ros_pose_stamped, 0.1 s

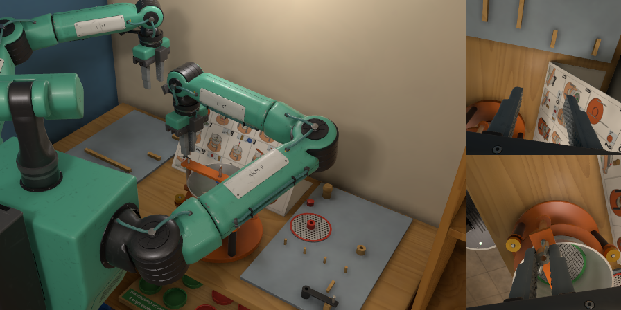R 492 -84 246, 0 -1 -100, 96 -29 0, 14. L 656 118 323, 1 0 -100, 99 -14 1, 47. Base. Camera -575 -683 1108, 74 33 -58, 42 -91 3
right_pose: {position: {x: 0.4923, y: -0.0836, z: 0.2462}, orientation: {x: 0.805, y: 0.594, z: 0.000, w: 0.003}}
right_gripper: {position: 0.0139}
left_pose: {position: {x: 0.6558, y: 0.1182, z: 0.3225}, orientation: {x: 0.755, y: 0.656, z: 0.004, w: 0.001}}
left_gripper: {position: 0.0467}
base: {forward: 0.0000, left: 0.0000, turn_left: 0.000}

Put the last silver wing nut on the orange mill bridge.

right_pose: {position: {x: 0.4928, y: -0.0844, z: 0.2313}, orientation: {x: 0.805, y: 0.594, z: 0.000, w: 0.003}}
right_gripper: {position: 0.0001}
left_pose: {position: {x: 0.6559, y: 0.1178, z: 0.3225}, orientation: {x: 0.755, y: 0.656, z: 0.005, w: 0.001}}
